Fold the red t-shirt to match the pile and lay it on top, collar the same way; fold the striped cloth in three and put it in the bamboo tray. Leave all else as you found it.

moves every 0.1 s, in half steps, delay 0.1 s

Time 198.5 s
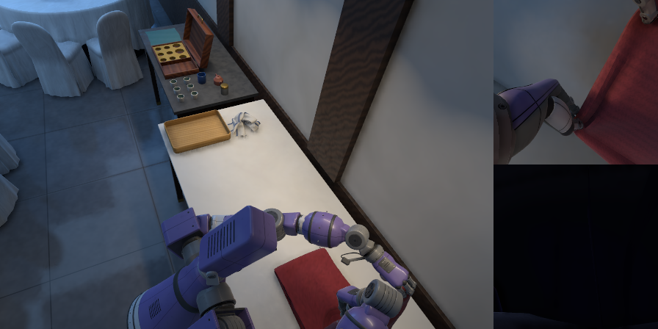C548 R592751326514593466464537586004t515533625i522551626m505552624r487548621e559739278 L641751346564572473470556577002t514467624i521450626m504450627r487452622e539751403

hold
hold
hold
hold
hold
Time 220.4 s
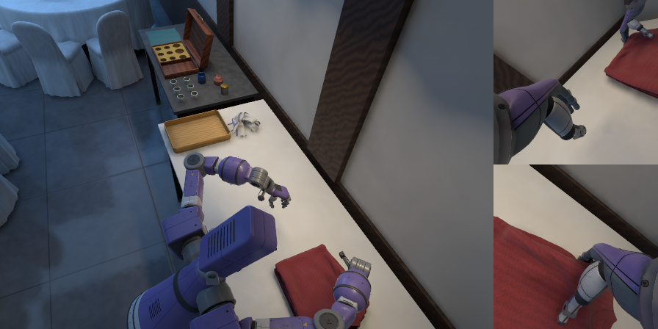C548 R623837382461591484584542535096t515488623i521606624m504607625r488607621e580766320 L553806463500600500401500487035t515478625i521428626m504428625r487428621e459769486

hold
hold
Ri499499500
hold
R497498500
R494498497
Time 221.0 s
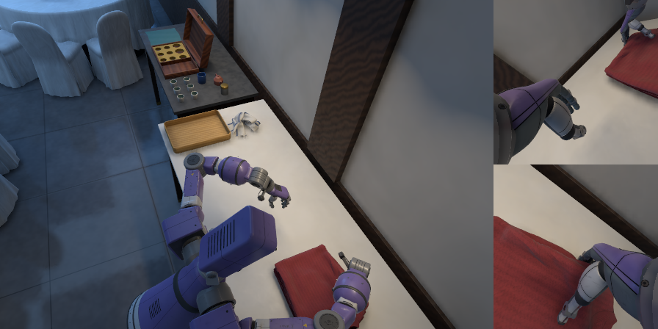C548 R622837382461591484584542535096t515488623i521606624m504607625r488607621e580766320 L553806463500600500401500487035t515478625i521428626m504428625r487428621e459769486

R492496497
R490496496500500503500
R489494494
R489496494i501499501m500498501
hold
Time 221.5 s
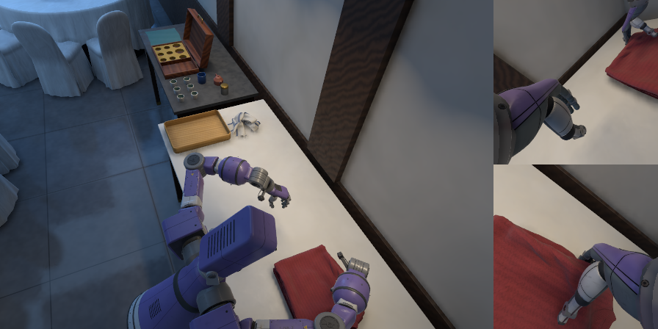C548 R620835381461590484583543535096t515488623i521607624m504607625r488607621e580765318 L553806463500600500401500487035t515478625i521428626m504428625r487428622e459769486

R496500499i501498501
hold
Ri500498500
Rm500497500
hold
